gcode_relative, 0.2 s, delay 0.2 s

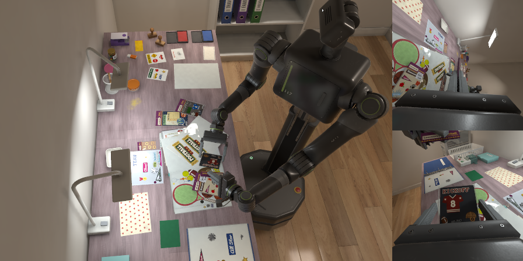R 427 -218 154, 77 43 -47, 45 -89 -7, 101. L 555 -137 266, -15 -93 -33, -30 -28 91, 2. Camera 1161 189 1596, -46 -32 -83, -63 77 5

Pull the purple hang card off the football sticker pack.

T1 G91 G1 X-33.5 Y-25.6 Z-14.9 A-1.5 B2.7 C-4.2 S94.8
T2 G91 G1 X13.3 Y18.8 Z30.8 A-1.2 B4.2 C3.1 S0.2
